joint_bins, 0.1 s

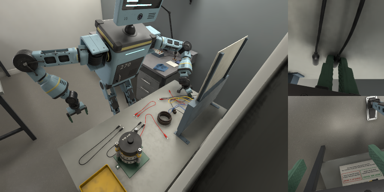R joints 85 108 -147 130 -165 32 -119, 29 -447 716, -1 2 -100, 0 100 2, 110. L joints 101 59 -120 104 36 -69 125, 474 444 766, 33 46 -83, -82 57 -1, 11. Torso joints 444. Base. Camera 811 -597 1563, -50 56 -66, 69 72 9

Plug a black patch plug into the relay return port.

128 128 128 128 128 128 128 255 128 128 128 128 128 128 128 0 128 128 128 128
